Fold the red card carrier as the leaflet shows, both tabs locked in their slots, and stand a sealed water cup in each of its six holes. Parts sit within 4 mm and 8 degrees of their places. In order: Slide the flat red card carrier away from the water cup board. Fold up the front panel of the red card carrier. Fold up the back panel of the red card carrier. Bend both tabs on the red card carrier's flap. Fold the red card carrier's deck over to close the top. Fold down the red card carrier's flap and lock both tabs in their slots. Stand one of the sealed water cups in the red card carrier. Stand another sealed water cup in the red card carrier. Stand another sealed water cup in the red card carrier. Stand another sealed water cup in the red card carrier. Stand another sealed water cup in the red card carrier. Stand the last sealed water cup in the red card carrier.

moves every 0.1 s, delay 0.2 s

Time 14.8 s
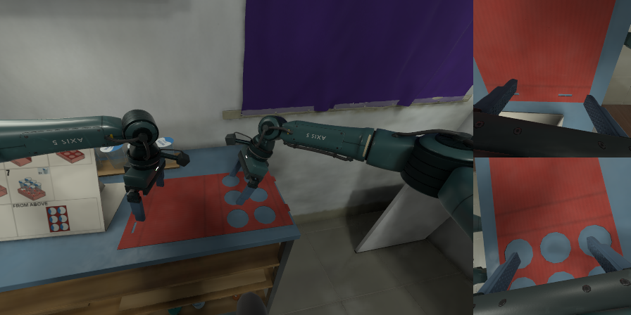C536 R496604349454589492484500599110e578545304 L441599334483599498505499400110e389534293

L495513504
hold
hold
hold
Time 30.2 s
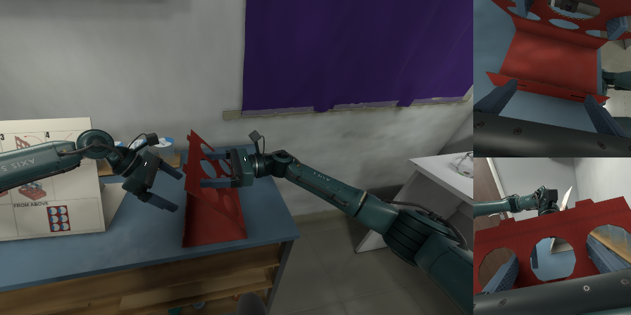C536 R476575341401496485485500599100e582578295 L459587339564577510515500401110e375544276

L506446502499500504500
L516451504499500504500
L523462506500500504500
L524474505500500503500
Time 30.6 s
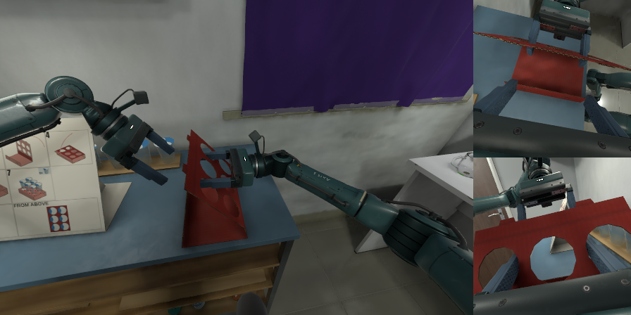C536 R476575341401496485485500599100e582578295 L460564339559580509515500401110e378536280

R503508501 L516487504
hold
hold
hold
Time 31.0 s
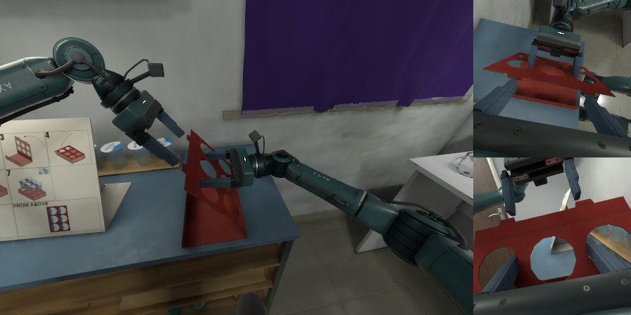C536 R476575341401496485485500599100e582578295 L467556340557582509515501401110e382532286

R503508501499500501500
hold
hold
L500502502
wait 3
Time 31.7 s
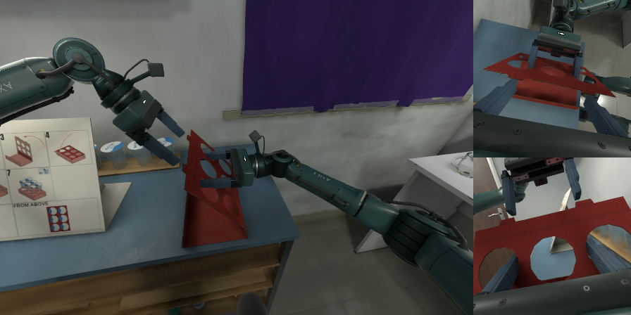C536 R476575341401496485485500599100e582578295 L467557340557582509515501401110e382533286

L504504500499501500500
L507507500499501499500
L506510501500500495500
L503511501501500490500
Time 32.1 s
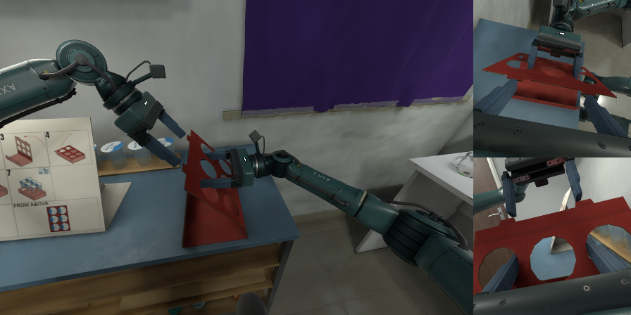C536 R476575341401496485485500599100e582578295 L468558340557582508514500401110e383533286

L500511500502500486500
L500513500502500484500
L500513500501500484500
L501512500501500485500
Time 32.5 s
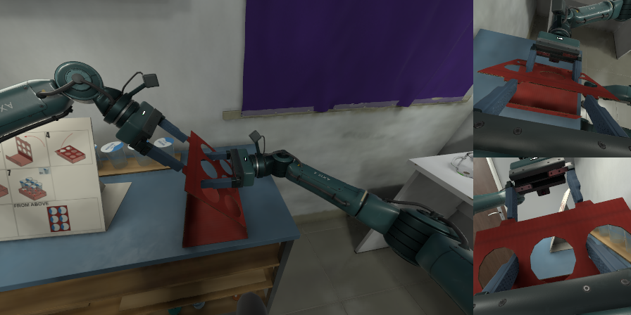C536 R476575341401498485485500599100e583577295 L468561340571569511515500401110e378539281

L503511500501500488500
L505511501501500492500e497506495
L508509501500500496500e500502500
L511507501e502500504
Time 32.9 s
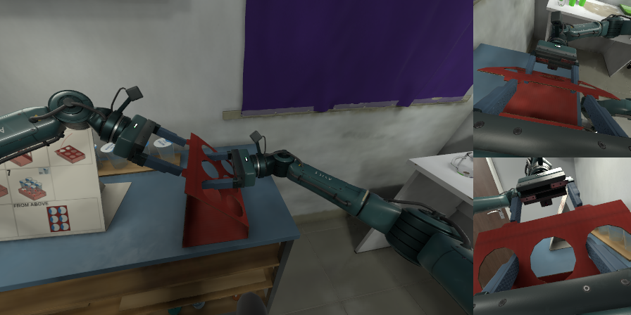C536 R477576341401498485485500599101e583577295 L468564340583554512515500401110e375544276

L511503501499500502500
L509499501499500504500
L509498501499500505500
L508497501499501505500
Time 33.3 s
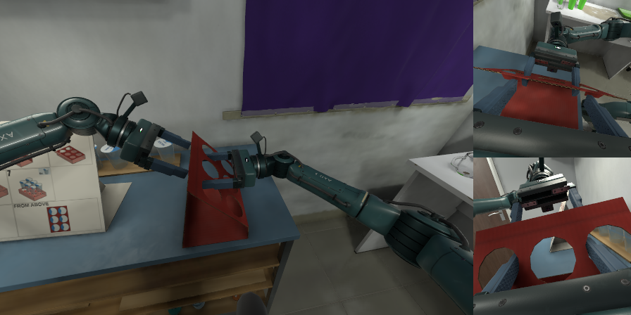C536 R477575341401496485485500599101e583578294 L471565341582556512515500401110e376543278

L506497501
hold
hold
hold
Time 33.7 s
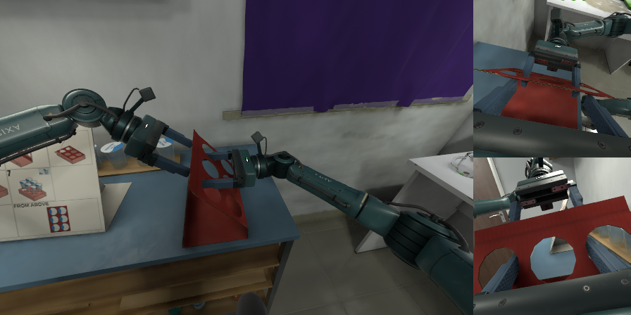C536 R477575341401495485485500599101e582578294 L472565341579560511515500401110e377542280

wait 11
L503499500
L497502499500500501500
L490505498500500503500
L486502498
L486496498
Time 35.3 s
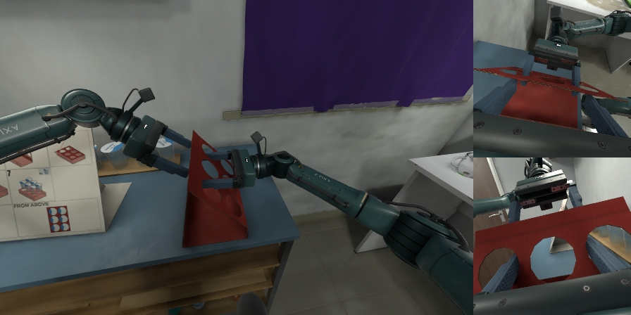C536 R476575341401496485485500599101e582578294 L470565340578562512515500401110e377542279

L488488499499500504500
L490483500498500507500
L495487500499500505500
L498495500
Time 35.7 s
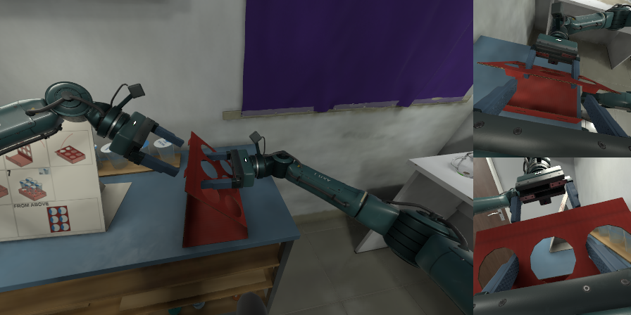C536 R476576341401496485485500599101e582578294 L465561339574566511515500401110e376540277

hold
hold
hold
R500511500500500496500 L494504500500501501500
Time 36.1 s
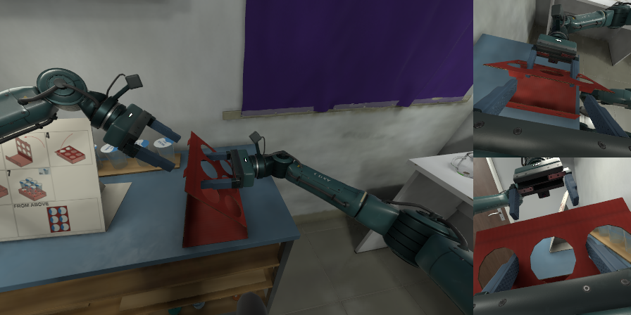C536 R476576341401496485485500599101e582578294 L464560339573567511515500401110e376539277

R497518500501500490500 L488507499499501502500
R492527499502500483500 L484510499499500503500
R489534499503500477500 L483512499499500503500
R489538498503499474500 L482515498500500504500
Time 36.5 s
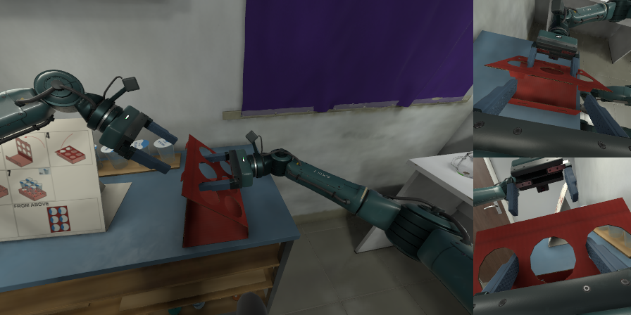C536 R474580341402511486486499599101e583572297 L460562339571569510514500401110e375540276

R491539499503499474500 L482518498500500504500
R495538499503499475500 L485521498499500504500
R499536499503499477500 L488524499499500504500
R502530500502499482500 L491525499499500504500
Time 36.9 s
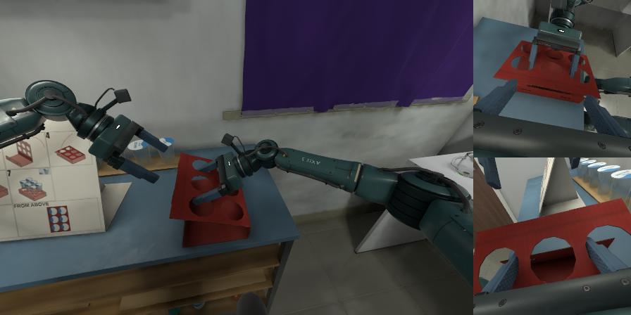C536 R470594340414550488486499599101e578557303 L453569338568573510514500401110e373541272

R502525500501499486500 L494525499499500504500
R502521500501499490500 L496526500499500504500
R502517500500499493500e491495502 L498526500500500504500
R501512500e495499501 L500524501500500504500e501500502
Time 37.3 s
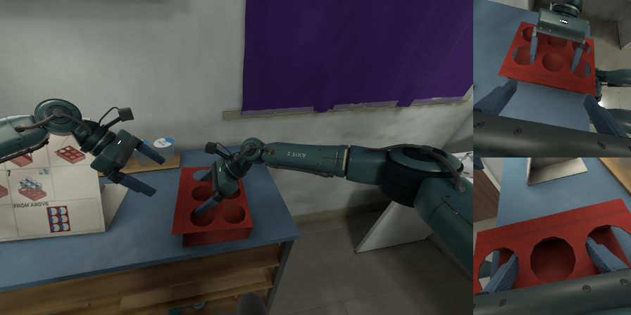C536 R471604341431571491486499599101e572549306 L450581337563577509514500401110e372543271

R500508499499499500500e498504500 L501522501499500503500
R497508499 L500520501499500503500
R494507498 L499520500499500503500
R492507498 L500516501500500503500
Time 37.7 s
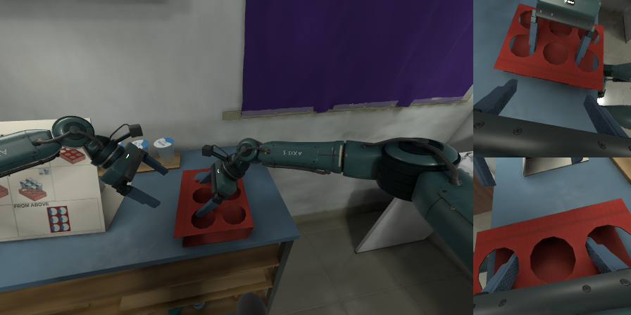C536 R471604341431572491486499599101e570547306 L450589338559580508514500401110e373544272

R492507498 L500514501500500503500
R494508498 L500508500
hold
R500508499 L500501501
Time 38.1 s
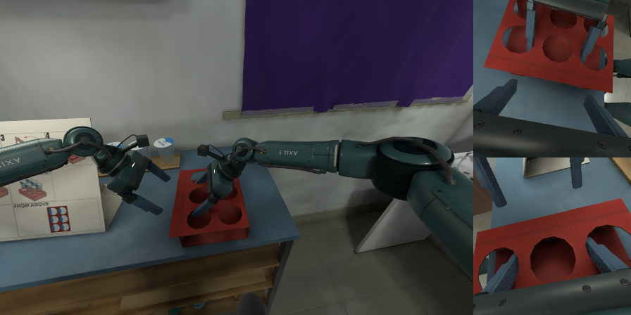C536 R468604340432572491486499599101e568547307 L450595337556582508514500401110e373545273

hold
R500508499 L501502502
R499508499 L507511503
R497508499 L514520504499500499500
L513522504
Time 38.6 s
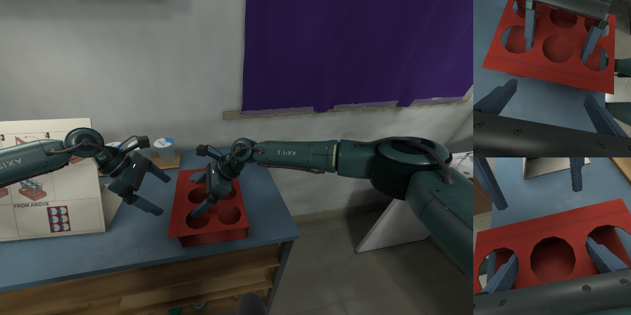C536 R468604340432572491486499599101e568547307 L451596338556582508514500401110e374546274

L509517503
L508513502
L509511502
L509508502
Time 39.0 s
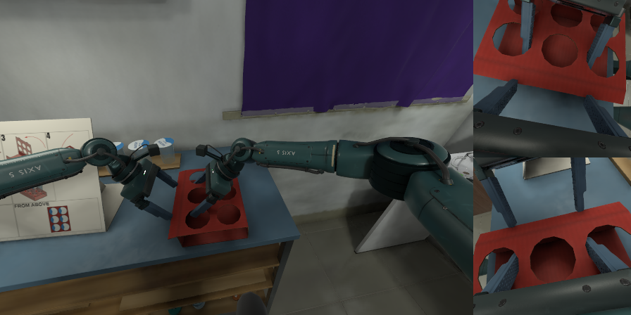C536 R468604341431572491486499599101e568547307 L455602339557582508515500401109e376548277

L509507501
R496508498 L509505501
L509504501
L509503501
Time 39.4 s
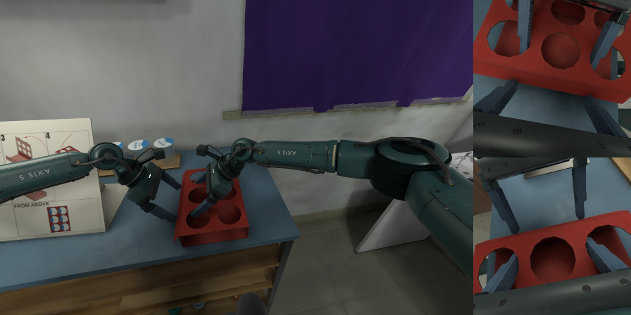C536 R468604341432572491486499599101e568547307 L457604339557582508515500401109e377549279

L509502501
hold
L505500501
L498498500
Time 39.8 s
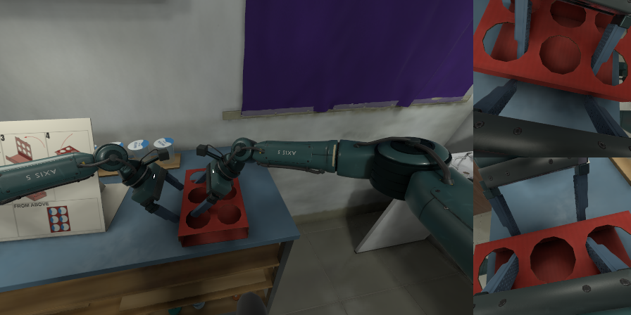C536 R468604341432572491486499599101e568547307 L459605340556582508515500401110e378549280

L490495499
L479487497
L474480497
L482484498
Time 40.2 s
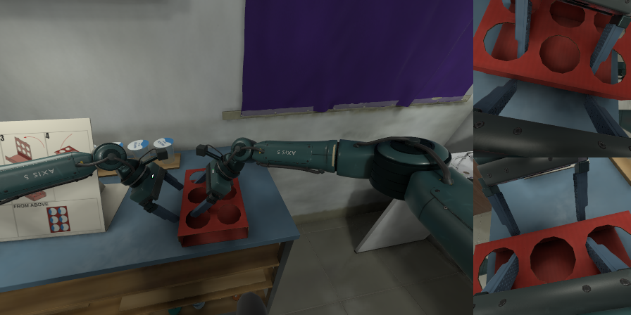C536 R468604340432572491486499599101e567547307 L456604339557582508514499401110e375548277

L493495500500500500500
hold
L500501501
R497508498499499501514
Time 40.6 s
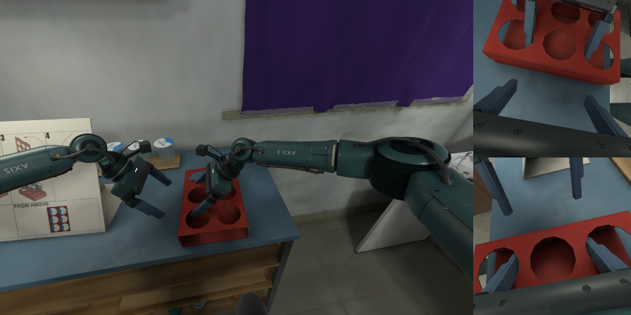C536 R468604340432572491486499599101e567547307 L450598338557582508514500401110e374547274

hold
hold
R499499499
hold
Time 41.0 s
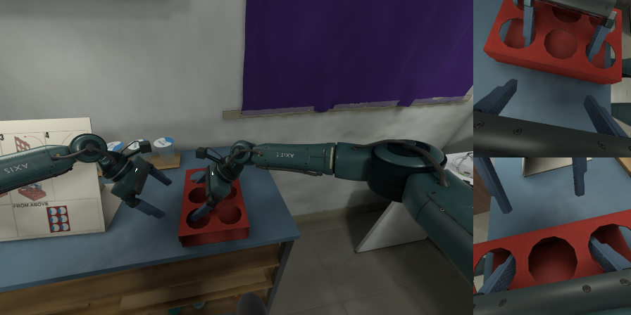C536 R467605340431572490485500599110e567548306 L450599338557582508514500401110e374547273

hold
R501497500 L500500500500499500480
R509484501 L498496501499492501500
R521470502 L496492502499484501500
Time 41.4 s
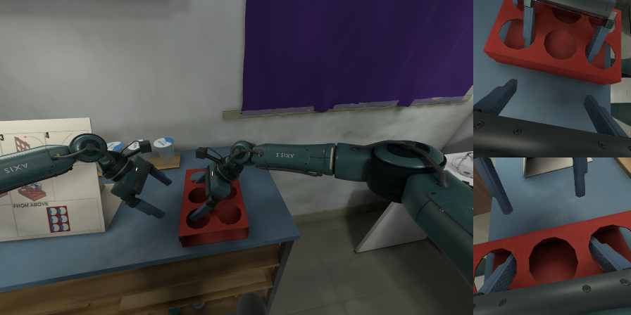C536 R468604340431572489485500599110e567548306 L450598338557582509516500401101e374547273

R537468499 L496489503499478502500
R550475494 L495488504498475502500
R558484490 L495487506497472502500
R562491488e553491476 L494487508497470502500e499491499
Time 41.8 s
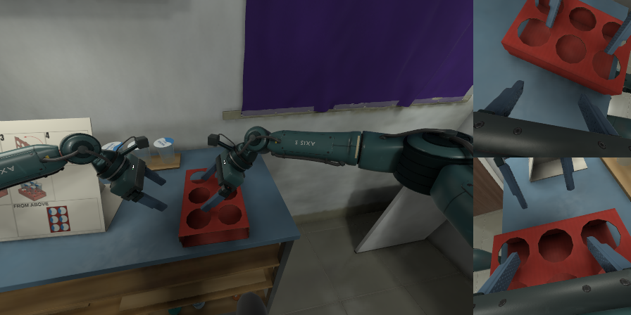C536 R482593339431572490485500599110e581541303 L449594339550583522542498409090e372545269

R562494487 L495487510497469503500
R562494487 L495488511498469503500
R563494486 L495490511498469503500
R562494486 L495491510497469502500
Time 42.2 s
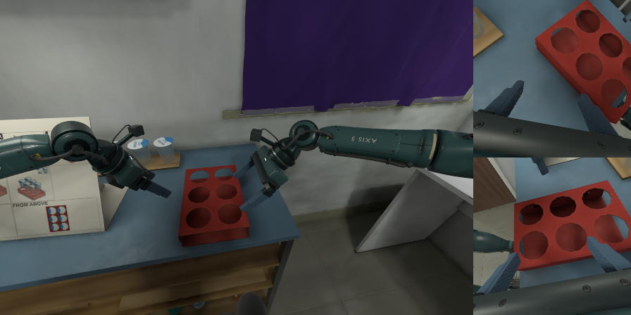C536 R507589334431572490485499599110e603538292 L446588343534586538577498437090e372541270

R560494487 L495491510497471502500
R557495488e530499465 L495491509498473502500
R548496490e523499470 L496493507498476502500
R538497492e516500477 L497494505498480502500
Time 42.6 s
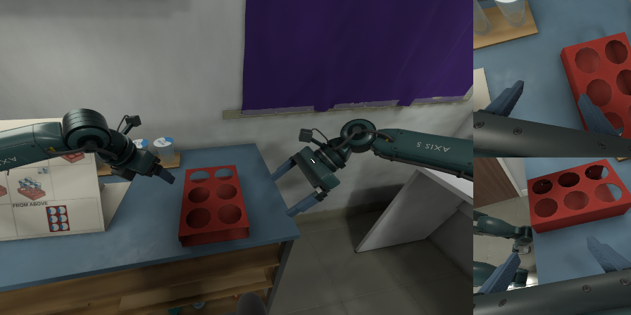C536 R533587328431572490485499599110e619539276 L444584347514588545597498474090e376539277

R521499495e509500486 L498497503499488501500
R508500499
L499500500500499500500
hold
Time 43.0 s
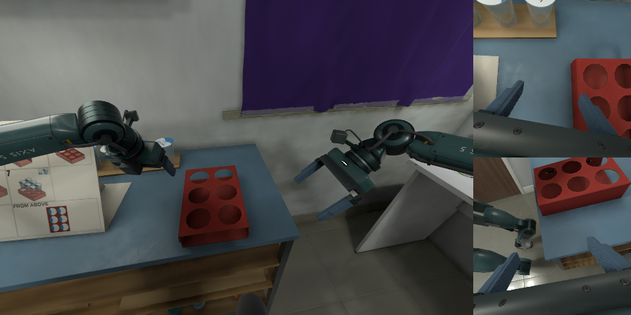C536 R543586326431572490485500599110e623539270 L443583349503589546600500493090e379537281

R500500500
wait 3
R500500499
L500500499
hold
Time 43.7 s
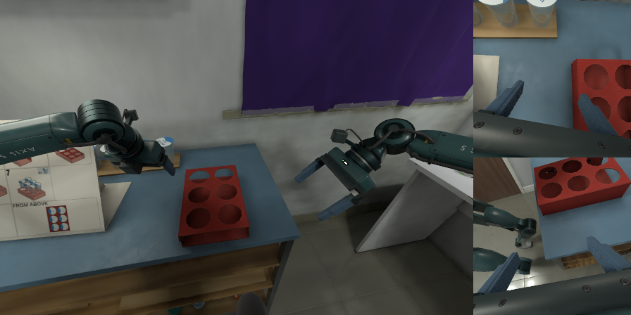C536 R543586326431572490485500599110e623539270 L443582349503589546600500493090e379537281

hold
hold
R500499500 L500499500
R500495500e500495500 L500495500e500493500
R500488500e500488500 L500489500e500486500
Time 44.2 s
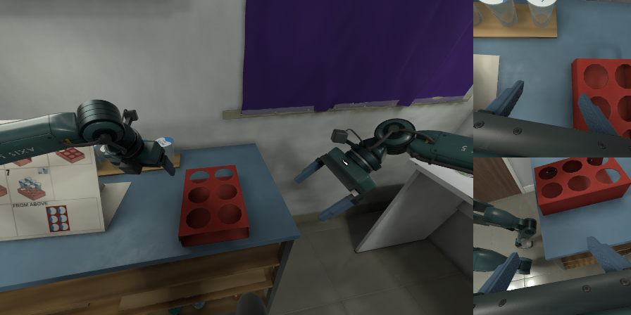C536 R543585326431572490485500599110e623539270 L443582348503589545600500493090e379537281

R500482500e500482500 L500482500e500481501
R500478500e500478500 L500478500e501478501
R500474500e500475500 L500474500e501475501
R500471500e500475499 L500472500e501474501
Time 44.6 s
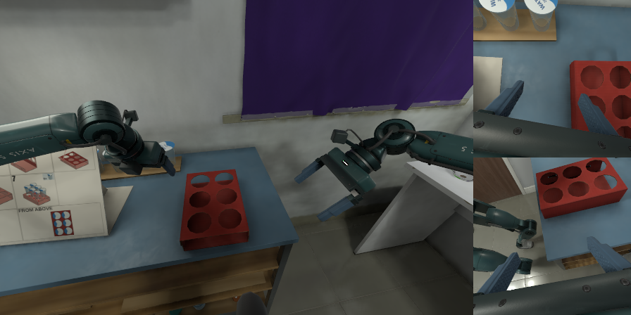C536 R543586326431572490485500599110e623540270 L443582348503589546600500493090e379539281

R500473500e500476500 L500472500e501475501
R500476500e500476500 L500476500e500476500
R500477500e500476500 L500477500e500477500
R500477500e500477500 L500477500e500477500
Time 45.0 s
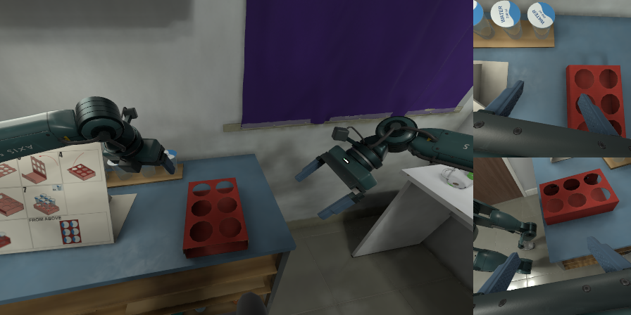C536 R543584326431572490485500599110e623539270 L443581348503589545600500493090e379537281

R500478500e500477500 L500477500e500477501
R500477500e500477500 L500477500e500477501
R500476500e500476500 L500476500e500476500
R500476500e500476500 L500477500e500476500
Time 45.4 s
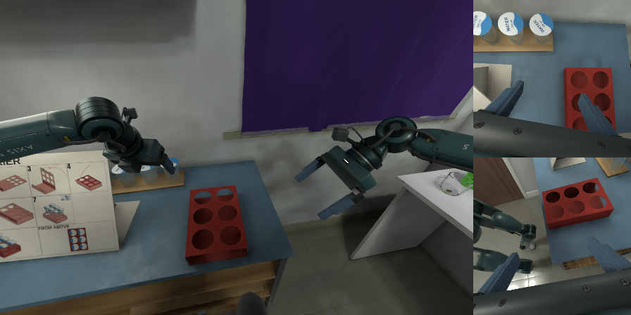C536 R543584326431572490485500599110e623540270 L443581348503589545600500493090e379538281

R500477500e500477500 L500477500e500477500
R500478500e500477500 L500478500e500478501
R500478500e500477500 L500478500e500477500
R500480500e500478500 L500480500e500477500
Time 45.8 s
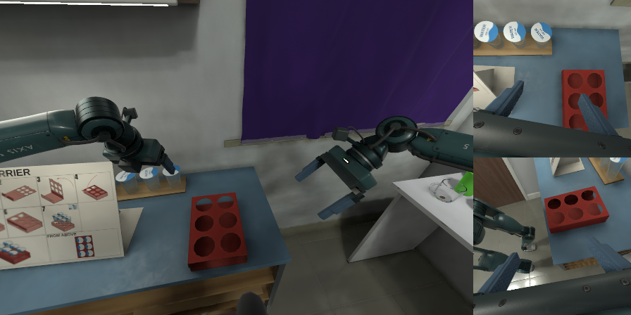C536 R543584326431572490485500599110e623539270 L443581348503589545600500493090e379537281

R500485500e500481500 L500485500e500480500
R500492500e500488500 L500492500
hold
hold
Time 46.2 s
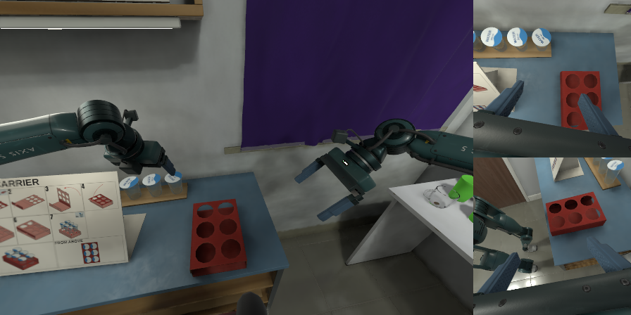C536 R543586326431572490485500599110e623539270 L443583349503589546600500493090e379537281

hold
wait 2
B499501499
B498504494
B496509487
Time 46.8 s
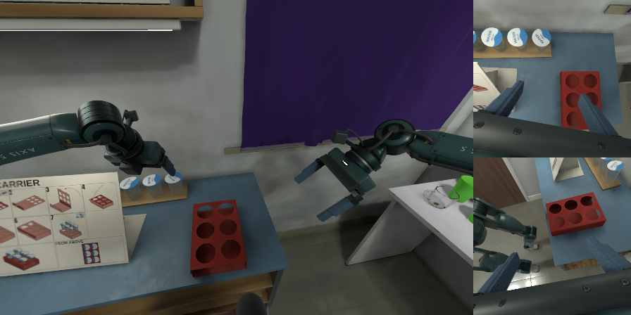C536 R543586326431572490485500599110e623539270 L443583348503589545600500493090e379537281

B493514479
B491519472
B489524465
B487529459
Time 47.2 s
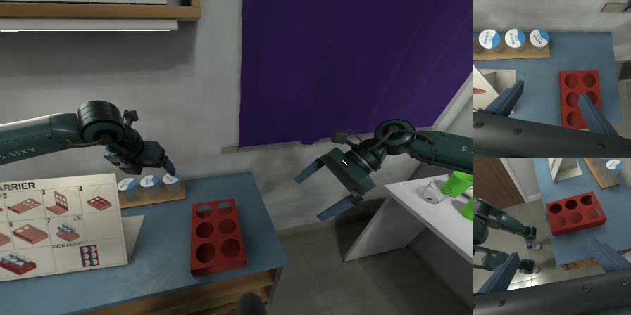C536 R543586326431572490485500599110e623539268 L443583348503589545600500493090e378537282

B486532454
B485535449
B484537446
B483538444
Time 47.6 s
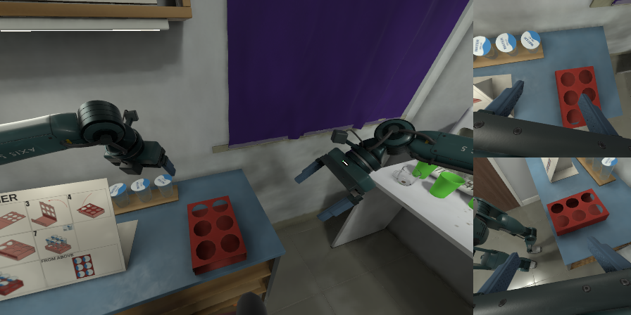C536 R543586326431572490485500599110e622539267 L443583349503589546600500493090e378537283

B483538444
B483538444
B483538445
B484536448
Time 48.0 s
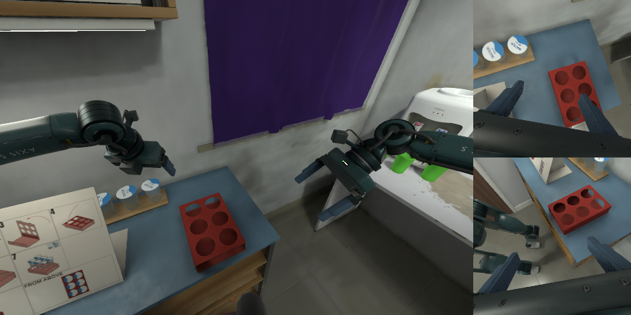C536 R543586326431572490485500599110e622539266 L443583349503589545600500493090e378537283

B485533452
B487530456
B488526461
B490522467
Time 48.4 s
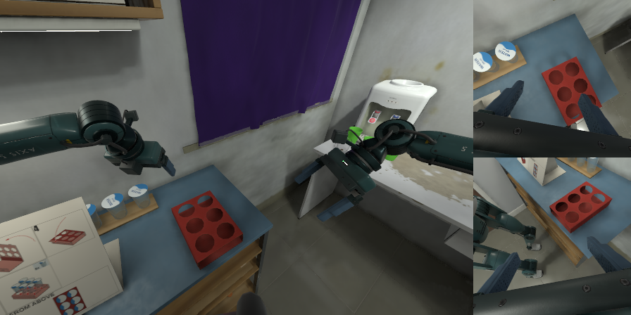C536 R543586326431572490485500599110e623539270 L443583349503589545600500493090e379537281

B492517475
B494512482
B497507490
hold
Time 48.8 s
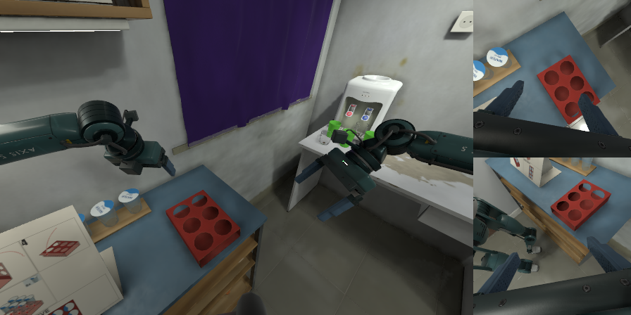C536 R543586326431572490485500599110e624539270 L443583349503589546600500493090e379537281

hold
hold
hold
hold
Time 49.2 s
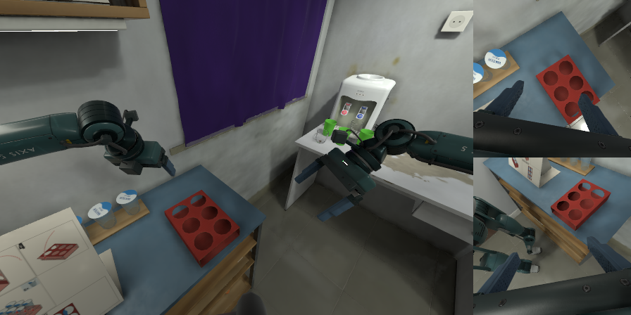C536 R543586326431572490485500599110e623539270 L443583348503589545600500493090e379537281

hold
L486512506499489499500
L472524513498477499500
L461534517498469499500
L457537519498466499500
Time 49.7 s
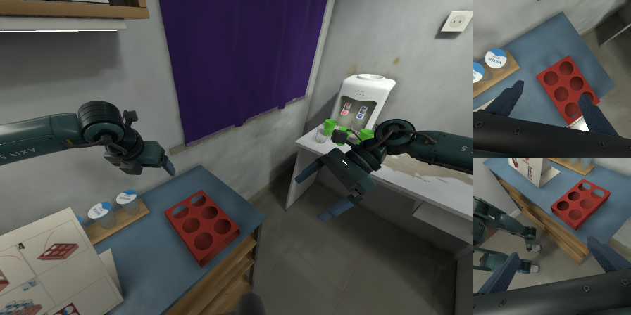C536 R543586326431572490485500599110e623539270 L439586350499589545600499504090e378539281

L454539519498462498500
L454539520498460498500
L454539519497460498500e513510517
L455539519497460499500
